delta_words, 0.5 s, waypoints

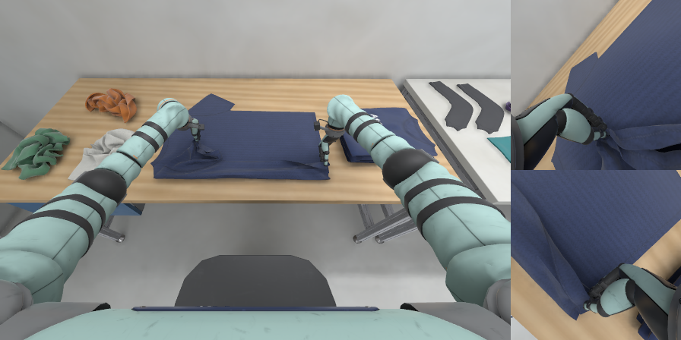R 260 575 406, 0 62 -79, 0 79 62, 0, tips 12 29 105, 18 40 105, 4 42 106. L -238 572 528, 0 99 -14, 0 -14 -99, 0, tips 11 -33 105, 18 -39 104, 4 -40 105. Base. Head 0 53. Camera 1414, 0 84 55, 100 0 0

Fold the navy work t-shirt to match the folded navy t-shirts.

R up 1 tipaway 0t505533482i497480488m501488493 L left 1 cw 1 open 1t506468483i496519489m501510494 B500500500
